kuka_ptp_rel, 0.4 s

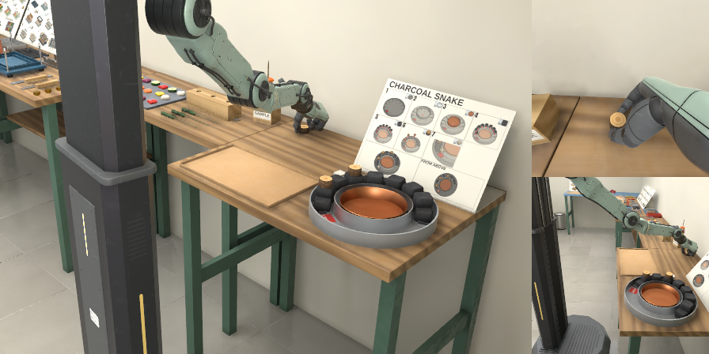R joints -24 45 35 -1 -33 45, 812 369 20, 10 49 -87, 98 -17 1, 19, tips 19 29 149, 20 82 150, 8 52 90, -13 48 80. Torso joints 705. Base. Camera -647 -1196 836, 57 70 -43, 78 -63 3

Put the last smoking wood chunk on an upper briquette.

PTP_REL {A1 -0.01, A2 -0.12, A3 0.41, A4 0.00, A5 -0.29, A6 0.00}
GRIP(1.6)
SET_thumb({thumb_x 2.0, thumb_y 17.9, thumb_z -5.3})
SET_index({index_x 2.8, index_y -20.0, index_z -6.0})
SET_middle({middle_x 0.1, middle_y -0.4, middle_z -2.9})
SET_ring({ring_x 0.0, ring_y 0.0, ring_z -3.6})
